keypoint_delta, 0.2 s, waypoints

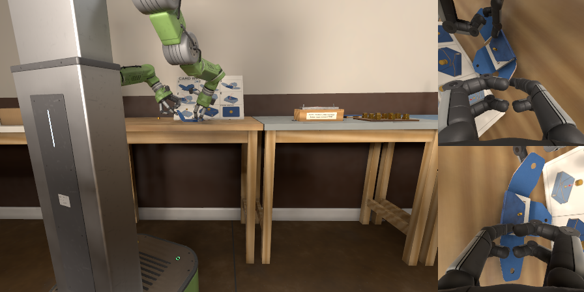R -120 83 1128, -41 82 40, 11 -40 91, 0, tips 0 0 147, 18 11 109, -18 11 109, -18 -11 108. L -237 62 1165, 55 83 3, -64 45 -62, 0, tips 0 0 147, 18 -11 109, -18 -11 108, -18 11 108. Base. Camera 909, 0 21 98, 100 1 0

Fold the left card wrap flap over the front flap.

R499504499499502494500498503t500490504i500500500m500500500r500499500 L521496492500499499500499499t500500500i500500500m500500500r500500500 B500500500
